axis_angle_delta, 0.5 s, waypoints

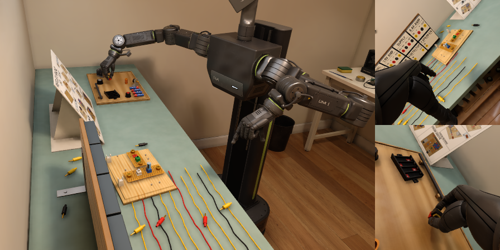R 369 -642 50, 0 1 -100, 96 27 0, 2, tips 13 29 104, 14 51 105, 5 38 52, -8 35 47, -18 35 43. L 379 360 182, 0 0 -100, -91 42 0, 60, tips 13 11 103, 13 -88 104, 5 -36 62, -9 -33 56, -18 -33 51. Base. Camera 1073 869 679, -57 -66 -48, -78 62 8

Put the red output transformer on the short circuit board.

right position: 5.7 16.6 1.2; rotation: -0.07 -0.07 -1.00 6.9; gripper: 0.0; thumb: 0.2 1.5 -0.5; index: 0.2 -1.5 -0.6; middle: 0.0 0.0 0.0; ring: 0.0 -0.1 0.1; little: 0.0 0.0 0.0
left position: 0.0 0.0 0.0; rotation: -0.93 -0.37 -0.06 0.1; gripper: 6.0; thumb: 0.1 -0.1 0.0; index: 0.0 -0.1 0.0; middle: 0.0 0.0 0.1; ring: 0.0 0.0 0.0; little: 0.0 0.0 0.0
base: 0.0 0.0 0.0
